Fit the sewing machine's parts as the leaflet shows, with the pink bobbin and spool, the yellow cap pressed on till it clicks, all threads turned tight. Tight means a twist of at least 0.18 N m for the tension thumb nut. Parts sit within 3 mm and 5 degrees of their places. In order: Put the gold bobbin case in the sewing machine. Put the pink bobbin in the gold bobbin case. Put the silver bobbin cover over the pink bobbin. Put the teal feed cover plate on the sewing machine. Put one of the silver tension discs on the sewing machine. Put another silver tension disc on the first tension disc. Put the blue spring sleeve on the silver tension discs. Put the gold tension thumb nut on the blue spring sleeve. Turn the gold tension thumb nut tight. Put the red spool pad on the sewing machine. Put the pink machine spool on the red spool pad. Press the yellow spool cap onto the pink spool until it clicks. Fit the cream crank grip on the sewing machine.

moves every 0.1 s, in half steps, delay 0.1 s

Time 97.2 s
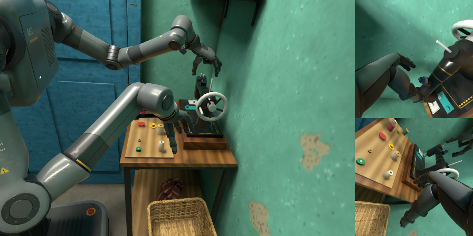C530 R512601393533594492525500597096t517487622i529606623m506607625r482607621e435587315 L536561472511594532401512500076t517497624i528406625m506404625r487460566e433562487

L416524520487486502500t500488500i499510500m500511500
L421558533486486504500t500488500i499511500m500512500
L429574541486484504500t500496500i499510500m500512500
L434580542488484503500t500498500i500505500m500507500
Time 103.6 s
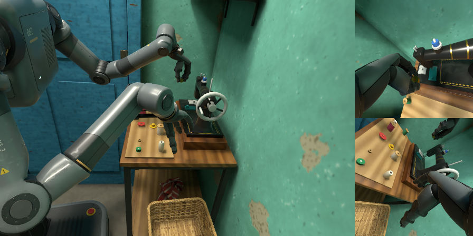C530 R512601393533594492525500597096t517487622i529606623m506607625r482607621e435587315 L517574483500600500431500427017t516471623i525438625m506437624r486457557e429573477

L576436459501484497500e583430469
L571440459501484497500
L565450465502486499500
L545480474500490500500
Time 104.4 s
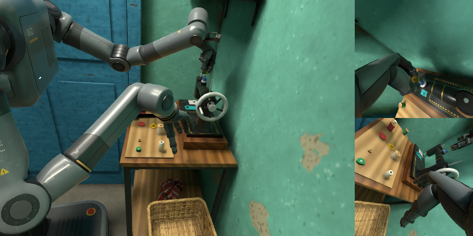C530 R512601393533594492525500597096t517487622i529606623m506607625r482607621e435587315 L539561472500600500443500418017t516471623i525438625m506437624r486457557e447556467

hold
hold
hold
hold
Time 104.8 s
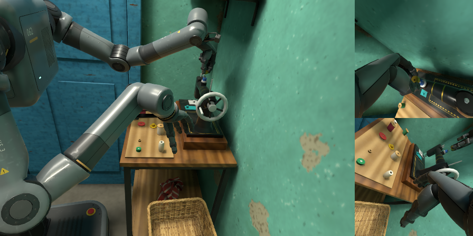C530 R512601393533594492525500597096t517487622i529606623m506607625r482607621e435587315 L539561472500600500443500418017t516471623i525438625m506437624r486457557e447556467

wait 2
L500508500498498496500
L503516501497498495500
L503518501
L500512500
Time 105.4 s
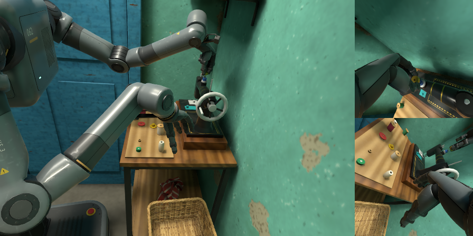C530 R512601393533594492525500597096t517487622i529606623m506607625r482607621e435587315 L539563472502600499444500417017t516471623i525438625m506437624r486457557e446558467

hold
L499502498
hold
hold
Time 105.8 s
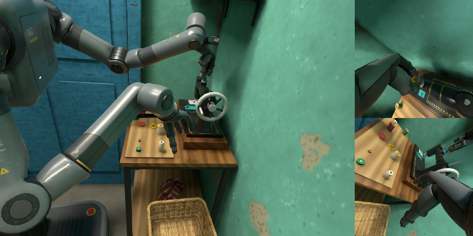C530 R512601393533594492525500597096t517487622i529606623m506607625r482607621e435587315 L539564472502600499444500417017t516471623i525438625m506437624r486457557e446559467

L500500500
L500502500500508500500
L500502500500542500500
L499502498500580500500t502488497m500505498
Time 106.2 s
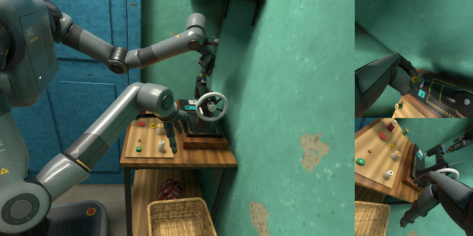C530 R512601393533594492525500597096t517487622i529606623m506607625r482607621e435587315 L539564472502600499439500421017t517471623i525438625m506437625r486457557e444560469

L499502498500598500500t502489497i499507498
L499504498499602503500t502488497i499508498e471506551
L499504498499602503500t502486496i499509497m500506498
L497504499500602500500t502485496i499510497
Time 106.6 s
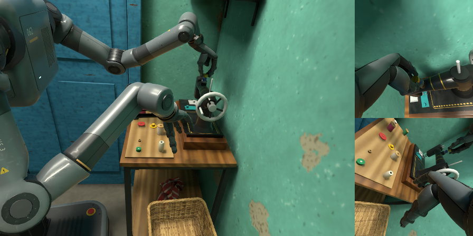C530 R512601393533594492525500597096t517487622i529606623m506607625r482607621e435587315 L539564472500600499402500480017t517471623i525437625m506437624r486457557e438562480

L497504499500602500500
L497504499498602501500
L497504499498602501500
L496504500500602500500t501489497i499507498m500505498
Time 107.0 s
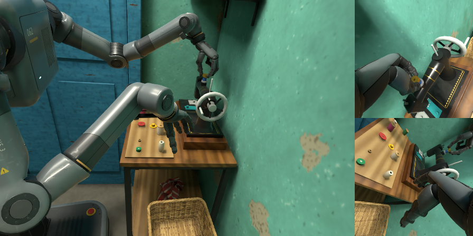C530 R512601393533594492525500597096t517487622i529606623m506607625r482607621e435587315 L539564472500600499415501553017t517471623i525438625m506437625r486457557e441553484

L496504500500596500500t501496499i500502499m500502499
L496504500501588502500t500501500i500499500m500499500
L496502500501542502500i500498500e523448492
L498500501500474500500t500501500i500498500m500498500
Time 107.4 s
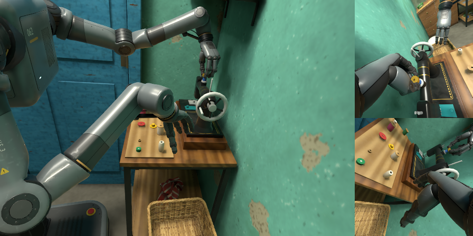C530 R512601393533594492525500597096t517487622i529606623m506607625r482607621e435587315 L538565472500600500465500594020t517473624i525437624m506436625r486457557e449538482

L500500500500428500500t500501500i500497500m500497500
L500500500500406500500t500502500i500497500m500497500
L502500499500394500500
L504500498500390500500t500501500
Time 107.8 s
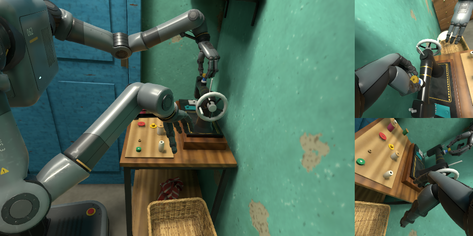C530 R512601393533594492525500597096t517487622i529606623m506607625r482607621e435587315 L538565472500600500422500562025t517474624i525434625m506433625r486457557e439553487

L504500498500392500500i500499500
L502500499500392500500r500501504
L502498499502390499500r500503506
L503498501502388499500r500502507
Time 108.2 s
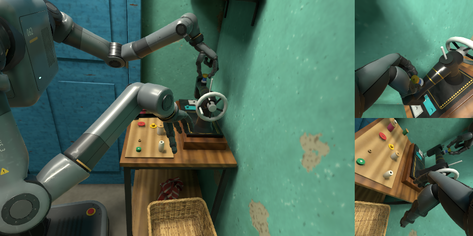C530 R512601393533594492525500597096t517487622i529606623m506607625r482607621e435587315 L539565472500600499401500486026t517475624i525433625m506432625r487458559e438560483

L503498501503390501500t500497500i500502500m500503500r500501507
L503500501501390502500t500495500i500505500m500505500
L500500500503404501500t500495500
L499500498503480501500t501496499i500500499m500500499
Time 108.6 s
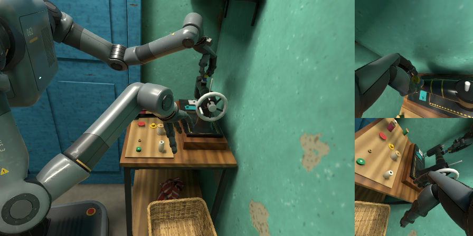C530 R512601393533594492525500597096t517487622i529606623m506607625r482607621e435587315 L539565472501600499441499419022t516474624i525435625m506436625r487460566e446556471

L500500500501560502500t502490497i500501499m500501498r500500497e473514542
L499502503499602503500t502486496i500505498m500506497
L497500504500610500500
L498500501500610500500t500487496i500506499m500507498r500500497
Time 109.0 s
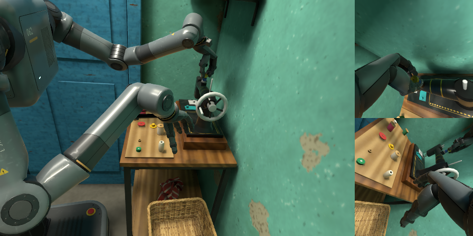C530 R512601393533594492525500597096t517487622i529606623m506607625r482607621e435587315 L539565472500600500413500450018t518470623i525436624m506436624r487459564e439560481

L500500500498610501500
L498500501498612501500r500500497
L498500501498612501500t499487497r500500497
L499500503498612501500
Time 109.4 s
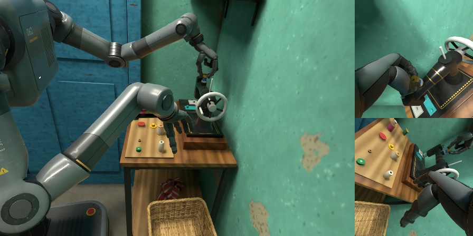C530 R512601393533594492525500597096t517487622i529606623m506607625r482607621e435587315 L538565472500600500404500529017t518470623i525437624m506436624r487459561e437555488

L498500501498610501500t499490498i500504499m500505499
L498500501498602501500t500497499i500501500m500502500r500500501
L498500501498594501500t501500500i500499500m500499500
L498500501498570501500t501501500i500498500
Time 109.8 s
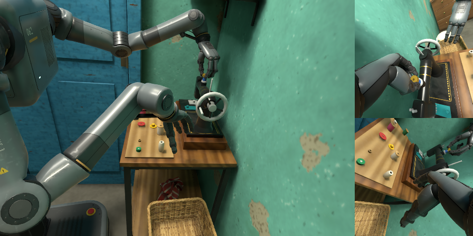C530 R512601393533594492525500597096t517487622i529606623m506607625r482607621e435587315 L538565472500600500451500587019t517471623i525436624m506436624r487459560e447539484

L497500499500534500500t500501500m500499500
L497498499t500501499
hold
Lm500500499
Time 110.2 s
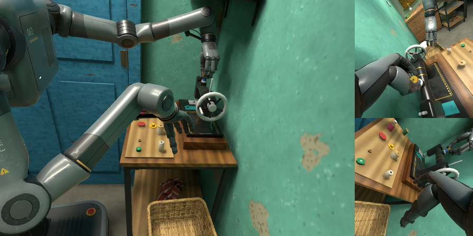C530 R512601393533594492525500597096t517487622i529606623m506607625r482607621e435587315 L538565472500600500473500596022t518473623i525435624m506434625r487459561e450534481

L502500499500480500500m500500499
L502500499500446500500t500499500
L500500500500420500500
L500500500500404500500
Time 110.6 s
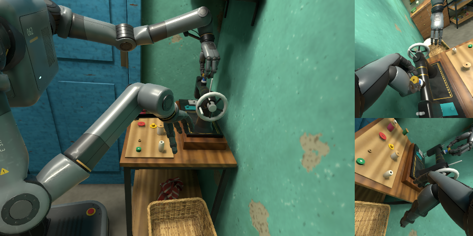C530 R512601393533594492525500597096t517487622i529606623m506607625r482607621e435587315 L538565472500600500449500586023t518473623i525435624m506434624r487459561e444545486

L502500499499396498500
L503500496499392498500
L503500496500390500500
L502498499500390500500
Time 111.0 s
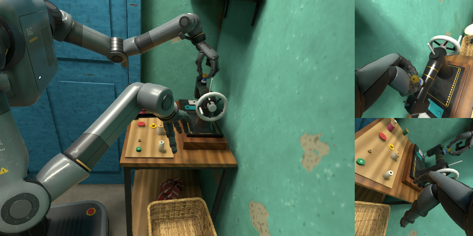C530 R512601393533594492525500597096t517487622i529606623m506607625r482607621e435587315 L539565472500600500403500526022t518472623i525434624m506433624r487459561e436556488

L503498501500390500500
L503500501500390500500
L503500501503390501500t499499501i500499500m500501501r500500506
L503498501503390501500t499502501m500503501
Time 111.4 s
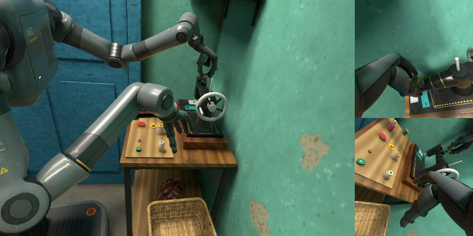C530 R512601393533594492525500597096t517487622i529606623m506607625r482607621e435587315 L539565472501600499415500448023t517473623i525434624m506434624r487459561e441558479

L502498499503404501500m500504500r500500505
L500500500503480501500t501494499i500502500m500501499r500500501
L500502500501562502500t502487497i499507499m500503498r500500497
L496502502498602501500t502483495i499509498m500506497
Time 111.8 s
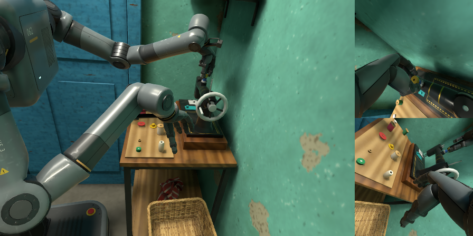C530 R512601393533594492525500597096t517487622i529606623m506607625r482607621e435587315 L540565472501600500439500421021t517472624i525434624m506436624r487460566e444557476

L495500503498610501500t501485496r500500497
L497500504500610500500m500507498r500500497
L499500503500610500500t499487497
L499500503498610501500t499487496r500500497
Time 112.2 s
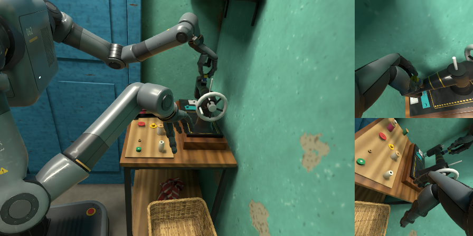C530 R512601393533594492525500597096t517487622i529606623m506607625r482607621e435587315 L539565471500600500401500489017t518470623i525438624m506436624r487459562e436558486

L497500504498610501500r500500497
L497500504498612501500
L499500503498610501500t499491497i500504499m500505498
L499500503497602499500t500497499i500502499m500502499r500500501
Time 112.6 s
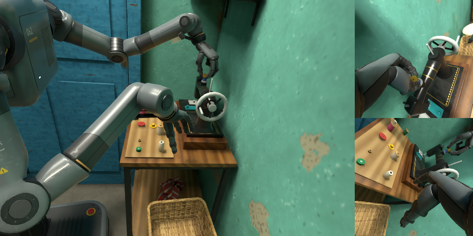C530 R512601393533594492525500597096t517487622i529606623m506607625r482607621e435587315 L538565472500600501423499564016t518469623i525437624m506436624r487459559e441548488

L499500503497594499500t500501500i500499500m500499500
Lt500501500m500499500
L500498500498484501500t500502500i500498500m500498500
L500500500500432500500
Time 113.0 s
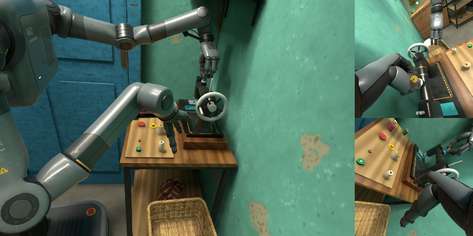C530 R512601393533594492525500597096t517487622i529606623m506607625r482607621e435587315 L538565472500600500462500593020t519472623i525436624m506435624r487459560e447540485

L500498500500408500500
L502498499500396500500
L503500496500392500500
L504500498500390500500
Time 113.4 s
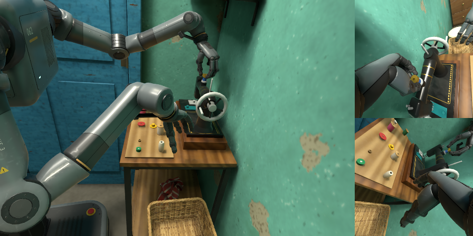C530 R512601393533594492525500597096t517487622i529606623m506607625r482607621e435587315 L538565472500600500417500556023t518472623i525434624m506433624r487459560e439551490

L502500499499390498500i500501500
L502500499500390500500
L502500499500390500500
L503498501503388501500t499501501i500498501m500501501r500500507
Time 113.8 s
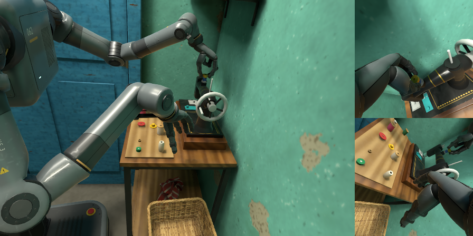C530 R512601393533594492525500597096t517487622i529606623m506607625r482607621e435587315 L539565472500600499405500468023t518473623i525434624m506433624r487459560e438558484

L503500501503390501500m500504501
L500498500503400501500
L500500500501470502500t500494498i500503499m500501499r500500501
L499502498501556502500t501487497i500506499m500502498r500500497
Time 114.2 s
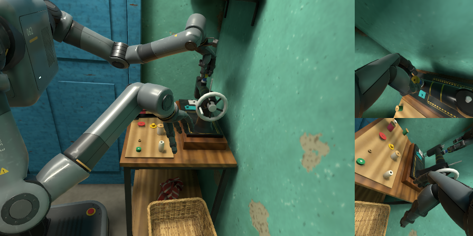C530 R512601393533594492525500597096t517487622i529606623m506607625r482607621e435587315 L539565472501600499450500414024t517474624i525433625m506436625r487460567e446555473

L496502502499600503500t501484496i499509498m500505497
L497500504498610501500t501485496i499507498m500507497r500500497e456514565
L499502503500610500500t500486496i499507498m500508497r500500497
L500500500500610500500
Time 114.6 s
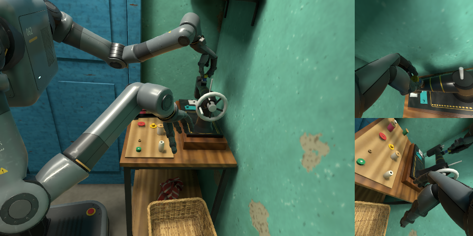C530 R511601393533594492525500597096t517487622i529606623m506607625r482607621e435587315 L539565472500600500406500467017t518470623i525437624m506436624r487460563e437558486

L498500501498612501500t499486496m500507498r500500497
L499500503498612501500r500500497
L499500503498612501500
L498500501498610501500t500489497i500505499m500506498
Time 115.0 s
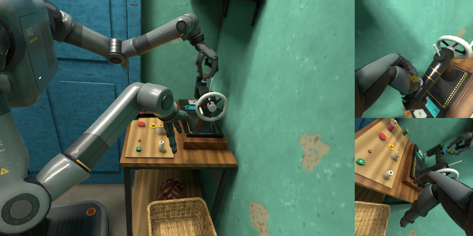C530 R512601393533594492525500597096t517487622i529606623m506607625r482607621e435587315 L538565472500600501411500546017t518470623i525437624m506436624r487459559e438551490

L498500501498604501500t500496499i500502499m500502499r500500501
L498500501498596501500t500501500i500499500m500499500
L498500501498572501500t500501500i500499500m500499500
L497498499498538501500t500502500i500498500m500498500
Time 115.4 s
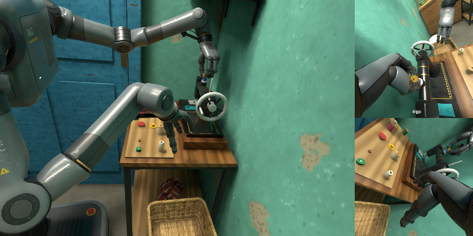C530 R512601393533594492525500597096t517487622i529606623m506607625r482607621e435587315 L538565472500600500464500593020t518471623i525436624m506435624r487460560e449535483

hold
hold
hold
L502500499500464500500
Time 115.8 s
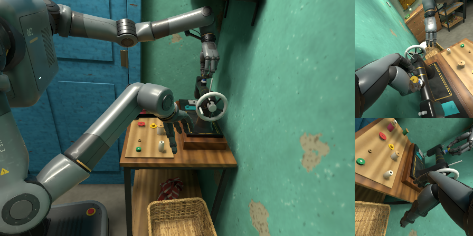C530 R512601393533594492525500597096t517487622i529606623m506607625r482607621e435587315 L538565472500600499473500596023t518472623i525434624m506433624r487459560e450533481

L504502498500430500500
L500502500500412500500
L500498500501400497500
L501500497502392499500r500500501
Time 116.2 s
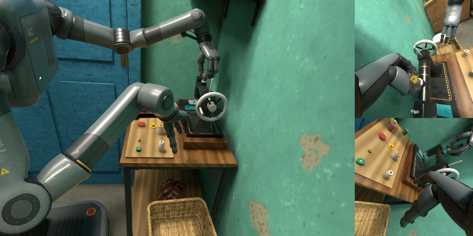C530 R512601393533594492525500597096t517487622i529606623m506607625r482607621e435587315 L538565472499600500430500571023t518473623i525434624m506433624r487459560e439549490

L503500496500392500500r500500502
L504500498499390498500
L503500501499390498500t500501500
L503500501500390500500
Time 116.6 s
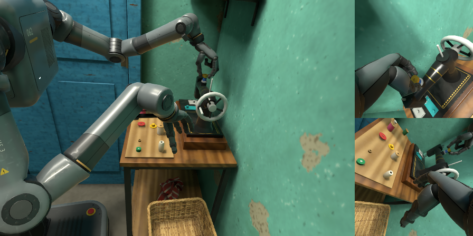C530 R512601393533594492525500597096t517487622i529606623m506607625r482607621e435587315 L539565472500600500400500498024t518473623i525434624m506433624r487459562e436556489

L502498499501390502500
L502498499503390501500t499496500i500504500m500504500r500500505
L501498502503390501500t500495499i500501500m500502499r500500504
L500500500503430501500t500489497i500503499m500504498r500500501
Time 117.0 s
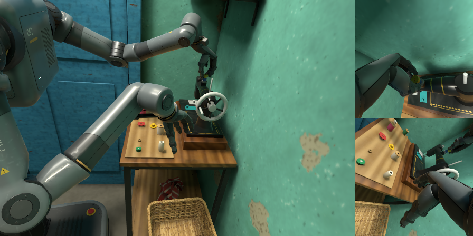C530 R512601393533594492525500597096t517487622i529606623m506607625r482607621e435587315 L539565472501600499433500426022t517474624i525435624m506435624r487460564e445554477

L500500500501514502500t501484496i500504499m500505498r500500497
L501502502501582502500t501489497m500504499
L497502504500608500500t502489497m500505498r500500497
L497502504498612501500t501488497i500503499r500500497
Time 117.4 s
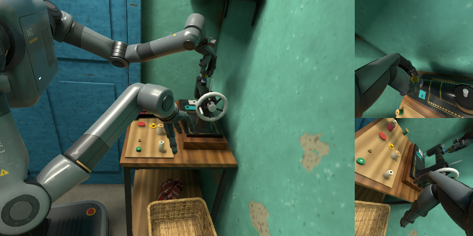C530 R512601393533594492525500597096t517487622i529606623m506607625r482607621e435587315 L539565471500600500420500440018t517470623i525437624m506436624r487460563e440557483

L499502503498612501500t500487496i500505498m500507498
L501502502498612501500r500500497
L499502503498610501500
L499502503498610501500i500505499m500506498r500499498
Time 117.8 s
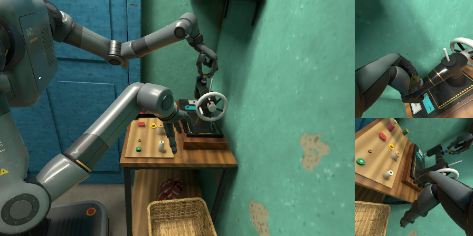C530 R512601393533594492525500597096t517487622i529606623m506607625r482607621e435587315 L538565472500600500401500517017t518469623i525437623m506436624r487460559e436554490

L498502501498612501500
L498500501497608499500t499493499i500503500m500504499
L498500501497598499500t500499500i500501500m500501500r500501501
L498500501498586501500t500501500i500499500m500499500
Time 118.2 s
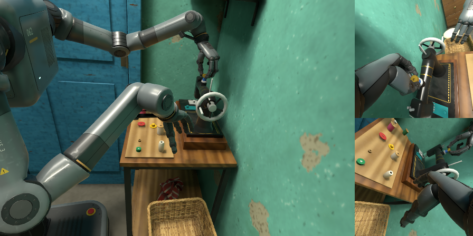C530 R512601393533594492525500597096t517487622i529606623m506607625r482607621e435587315 L538565472500600500435500576017t518469623i525437624m506436624r487459558e442545489

L498500501500530500500t500501500m500499500
L499500498500462500500
L500500500500420500500
L501500502500404500500
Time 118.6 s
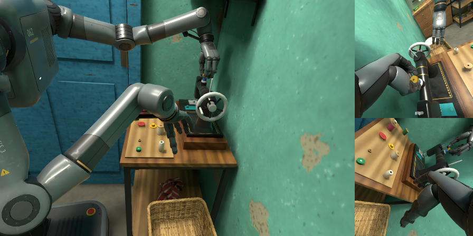C530 R512601393533594492525500597096t517487622i529606623m506607625r482607621e435587315 L538565472500600500446500584021t518472623i525436624m506434624r487460559e443544489

L502500499499394498500
L504500498499390498500
L503500501500390500500
L503500501500390500500t501499499i500502499
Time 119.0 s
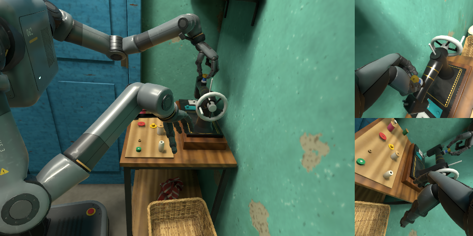C530 R512601393533594492525500597096t517487622i529606623m506607625r482607621e435587315 L538565472500600500402500522021t518472623i525435624m506434624r487460559e435554492

L502500499500390500500
L502500499502390499500
L503498501503390501500t499502501i500498501m500503501r500500508
L504498503501390502500t499497500i500498501m500501500
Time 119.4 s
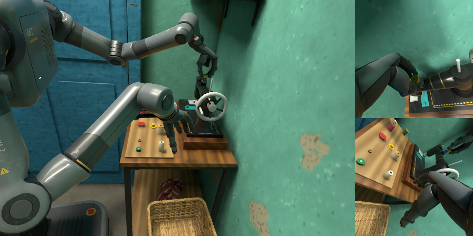C530 R512601393533594492525500597096t517487622i529606623m506607625r482607621e435587315 L539565472501600499417500444022t518473623i525436623m506434624r487460559e441555482

L501498502503416501500t500491499i500502500m500503499r500499504
L499500498503498501500t501485496i500506498m500505497r500500497
L500502500501572502500t502485496r500500497
L499502503498606501500t502486496i500506499m500507498r500500497e452516567
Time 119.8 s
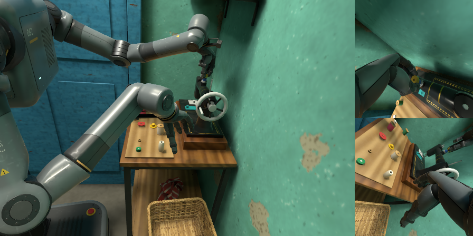C530 R512601393533594492525500597096t517487622i529606623m506607625r482607621e435587315 L539565472500600500437500422018t517470623i525436624m506437624r487460563e443555479

L499502503498612501500r500500497
L501502502498612501500
L500502500498612501500t500487496r500500497
L498502501498612501500
